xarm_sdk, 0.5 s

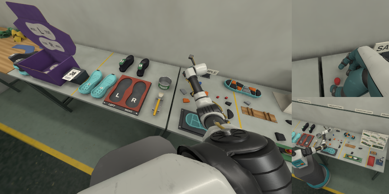R 582 -593 40, 54 19 -82, 34 -94 0, 25, tips 15 19 124, 15 74 126, 7 44 74, -10 40 66, -21 39 59. Base. Camera 83 -31 601, 53 -21 -82, -35 -94 1
arm.set_servo_cartesian([581.8, -592.6, 40.2, 179.9, -34.6, 19.9])
arm.set_gripper_position(224)
arm.move_thumb(15.0, 18.9, 124.3)
arm.move_index(15.2, 74.4, 125.7)
arm.move_middle(6.6, 44.0, 74.5)
arm.move_ring(-9.9, 40.4, 65.9)
arm.move_little(-21.5, 38.9, 59.3)
base.move(0.0, 0.0, 0.0)

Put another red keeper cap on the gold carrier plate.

arm.set_servo_cartesian([582.3, -592.6, 27.0, 179.8, -34.6, 19.9])
arm.set_gripper_position(153)
arm.move_thumb(15.0, 23.9, 124.3)
arm.move_index(15.2, 68.4, 125.7)
arm.move_middle(6.6, 44.0, 74.6)
arm.move_ring(-9.9, 40.0, 65.3)
arm.move_little(-21.1, 39.3, 58.4)
base.move(0.0, -0.1, 0.0)
